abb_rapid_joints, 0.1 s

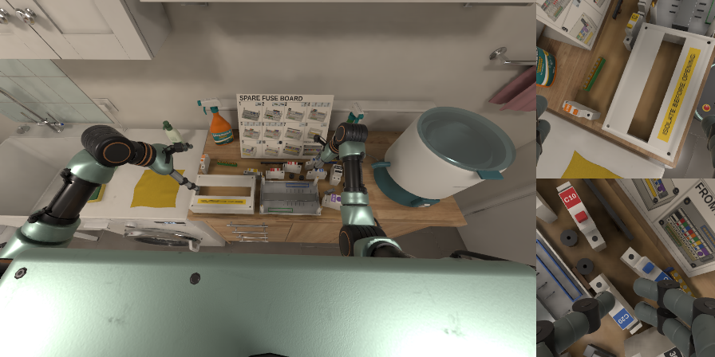R joints 19 1 91 10 -96 36, 563 -207 122, 23 17 -96, 82 -57 9, 15, tips 0 -18 144, 12 15 145, -12 15 145. L joints -3 52 131 62 -83 50, 437 264 258, 35 -32 -88, -92 -31 -25, 126, tips 0 75 145, 12 -74 147, -12 -74 147. Torso joints 926. Base. Camera 119 -7 760, 49 2 -87, 3 -100 -1
T_ROB_R: MoveAbsJ [18.5,0.5,91.1,10.2,-96.0,36.4], vmax, fine, tool0;
T_ROB_R: g_MoveTo 15.4;
T_ROB_R: Set_thumb [0.0,-17.7,144.2];
T_ROB_R: Set_index [11.5,14.8,145.4];
T_ROB_R: Set_middle [-11.5,14.8,145.4];
T_ROB_L: MoveAbsJ [-3.3,51.6,130.8,61.5,-83.1,49.8], vmax, fine, tool0;
T_ROB_L: g_MoveTo 126.1;
T_ROB_L: Set_thumb [0.0,75.1,145.5];
T_ROB_L: Set_index [11.5,-74.1,146.5];
T_ROB_L: Set_middle [-11.5,-74.1,146.5];
Set_torso [925.9];
Set_base [0.0,0.0,0.0];

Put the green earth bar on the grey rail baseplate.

T_ROB_R: MoveAbsJ [18.5,-0.2,91.4,9.3,-96.2,36.3], vmax, fine, tool0;
T_ROB_R: g_MoveTo 21.4;
T_ROB_R: Set_thumb [0.0,-19.7,145.2];
T_ROB_R: Set_index [11.5,18.7,146.3];
T_ROB_R: Set_middle [-11.5,18.7,146.3];
T_ROB_L: MoveAbsJ [-4.1,53.6,130.5,62.8,-81.0,49.9], vmax, fine, tool0;
Set_base [1.0,27.2,4.4];
